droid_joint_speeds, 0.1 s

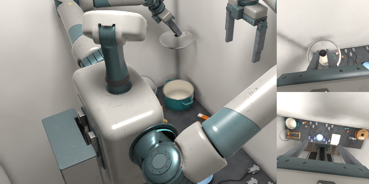R joints 119 8 -85 89 -61 99 -95, 508 65 667, 0 0 -100, 0 -100 0, 128. L joints 16 96 -18 113 82 -57 26, 554 579 451, 52 0 -85, 0 -100 0, 29. Torso joints 916. Camera -152 -688 1337, 27 71 -65, 90 -42 -9

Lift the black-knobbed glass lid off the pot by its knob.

[0.00, 0.00, 0.00, 0.00, 0.00, 0.00, 0.00, 0.00, -0.11, 0.05, -0.15, 0.36, -0.68, 0.09, 0.48, 1.00, 0.000]
